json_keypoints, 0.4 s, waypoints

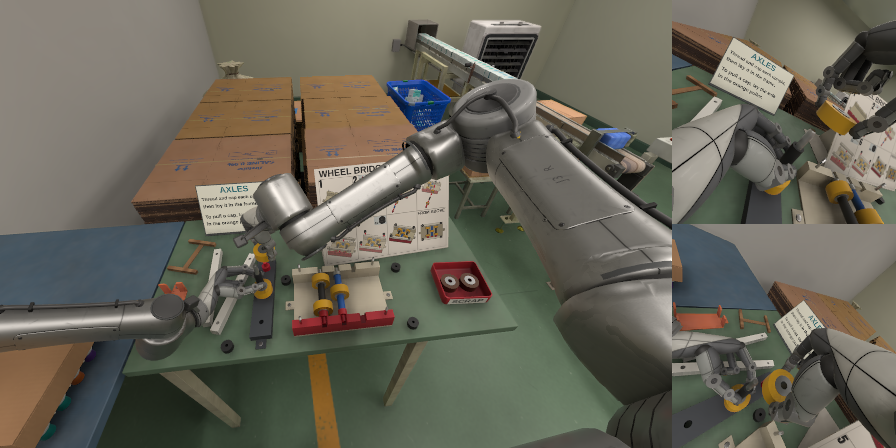R 585 82 179, 0 0 -100, 86 52 0, 28, tips 13 19 134, 17 78 135, 7 48 68, -11 47 60. L 567 111 81, 17 -90 -40, -98 -19 1, 12, tips 16 -36 134, 26 -63 135, 7 -65 135, -11 -47 60. Base. Camera 138 -13 666, 71 -13 -69, -18 -98 0
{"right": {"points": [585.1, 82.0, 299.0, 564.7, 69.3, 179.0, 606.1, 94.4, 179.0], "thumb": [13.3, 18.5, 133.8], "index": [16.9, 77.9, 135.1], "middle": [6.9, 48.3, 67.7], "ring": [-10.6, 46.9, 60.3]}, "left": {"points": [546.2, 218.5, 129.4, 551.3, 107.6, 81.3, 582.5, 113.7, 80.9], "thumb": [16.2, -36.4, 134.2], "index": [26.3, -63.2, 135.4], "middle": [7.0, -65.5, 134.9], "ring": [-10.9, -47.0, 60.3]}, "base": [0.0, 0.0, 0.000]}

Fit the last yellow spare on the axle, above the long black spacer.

{"right": {"points": [581.1, 88.9, 297.8, 566.9, 80.1, 177.8, 595.4, 97.4, 177.8], "thumb": [15.3, 35.5, 130.8], "index": [18.7, 61.7, 131.3], "middle": [6.9, 48.1, 67.4]}, "left": {"points": [545.9, 218.3, 129.5, 556.5, 108.5, 81.3, 576.6, 112.5, 81.0], "thumb": [13.2, -53.3, 128.1], "index": [24.3, -56.2, 133.3], "middle": [6.8, -57.1, 131.3], "ring": [-10.9, -47.0, 60.4]}}
